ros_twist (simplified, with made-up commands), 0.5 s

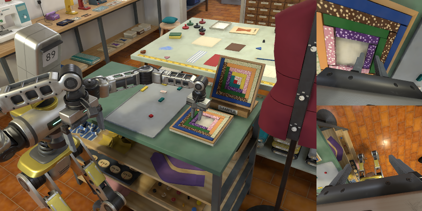R 394 -86 369, 0 0 -100, 0 -100 0, 110. L 425 558 36, -12 0 -99, -99 -1 12, 29. Base. Camera 1002 -487 927, -51 65 -56, 82 57 -8

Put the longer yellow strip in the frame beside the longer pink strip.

right_twist: {linear: {x: 0.000, y: 0.000, z: 0.000}, angular: {x: 0.00, y: 0.00, z: 0.00}}
right_gripper: {position: 0.110}
left_twist: {linear: {x: -0.019, y: -0.002, z: 0.000}, angular: {x: 0.00, y: 0.00, z: 0.00}}
left_gripper: {position: 0.029}
cmd_vel: {linear: {x: 0.000, y: 0.000}, angular: {z: 0.000}}
